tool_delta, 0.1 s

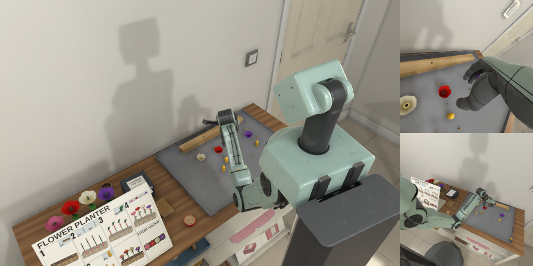R 122 1104 1171, -1 100 -1, 32 2 95, 57, tips 19 18 149, 30 94 150, 8 94 150, -13 48 80. Base. Camera 1215, -1 67 74, 100 1 0

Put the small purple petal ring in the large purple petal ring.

R466554509498500510501t500500500i500500500r500500500 B500500500
